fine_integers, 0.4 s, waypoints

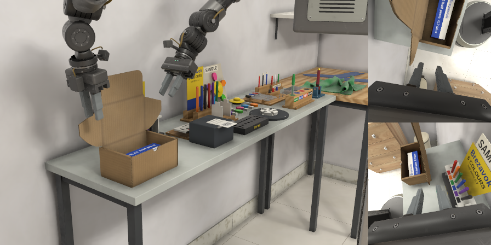R 565 -116 196, 19 64 -74, 96 -28 0, 30. L 615 240 212, -4 -15 -99, -96 29 0, 30. Base. Camera -23 1189 537, 36 -88 -30, -93 -38 0
56519,-11563,19562,-20715,-15507,-7940,2962,61502,23962,21202,18002,-24189,1420,2966,0,0,0

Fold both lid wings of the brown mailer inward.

56558,-11590,19534,-20711,-15500,-7933,2962,66372,22817,21080,17908,-24086,1531,2966,-3,0,-1
